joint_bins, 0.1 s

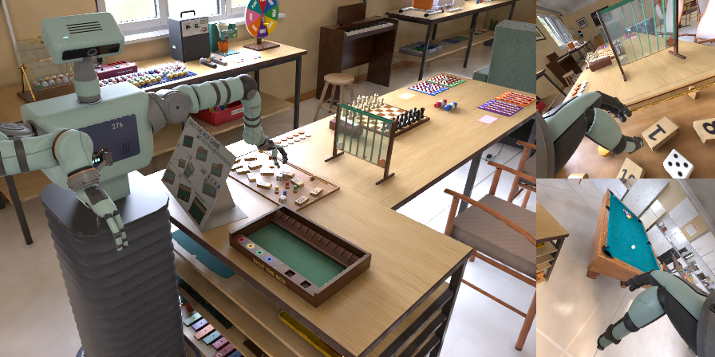R joints 94 74 -71 128 101 -95 107, 433 -173 382, 0 0 -100, 100 0 0, 81, tips 13 -10 103, 20 89 104, 5 90 105. L joints 16 95 -124 78 127 42 66, 9 775 48, 39 9 -91, 23 -97 0, 37, tips 13 -15 104, 20 -64 105, 5 -65 106. Torso joints 334. Base. Camera 1228 -469 973, -63 60 -50, 69 73 1

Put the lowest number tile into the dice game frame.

128 128 128 128 128 128 128 255 128 128 128 128 128 128 128 128 128 135 131 128 135 143 125 115 115 128 128 128 128 128 128 128 128 128 128 128 128 128
